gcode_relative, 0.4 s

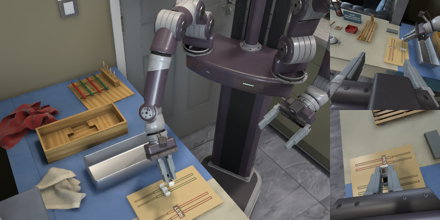R 582 -26 127, 34 51 -79, 84 -55 1, 17. L 383 232 276, 79 -39 -47, -44 -90 2, 94. Base. Camera 1156 295 971, -66 -38 -65, -50 86 0

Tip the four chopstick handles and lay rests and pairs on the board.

T1 G91 G1 X26.7 Y50.4 Z-54.9 A-0.1 B0.1 C3.0 S0.0
T2 G91 G1 X0.1 Y0.8 Z-0.2
